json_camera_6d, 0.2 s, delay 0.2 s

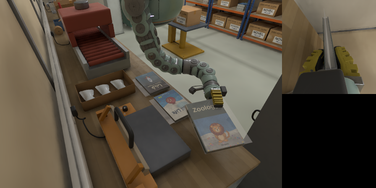R 310 54 663, -8 76 -64, -7 -65 -76, 20. Camera 630, -7 -76 -64
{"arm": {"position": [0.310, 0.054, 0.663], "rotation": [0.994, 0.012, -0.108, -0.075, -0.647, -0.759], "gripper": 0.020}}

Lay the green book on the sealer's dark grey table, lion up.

{"arm": {"position": [0.213, 0.066, 0.648], "rotation": [0.997, -0.010, -0.070, -0.060, -0.648, -0.759], "gripper": 0.003}}
